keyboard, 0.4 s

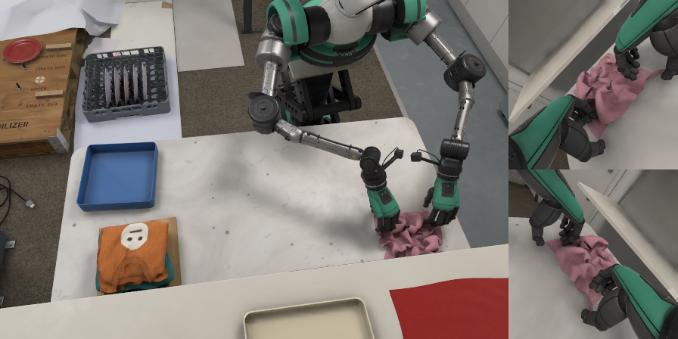R 407 1074 508, 1 100 -1, 53 -2 -85, 40, tips 15 19 124, 21 75 126, 4 75 126, -12 75 122, -28 77 109. L 559 1076 525, 1 100 -1, 9 1 100, 40, tips 15 -19 124, 21 -74 125, 4 -74 125, -13 -75 122, -28 -77 109. Base. Camera 1093, 1 85 53, 100 -2 0

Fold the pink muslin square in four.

R> f6 L> f4
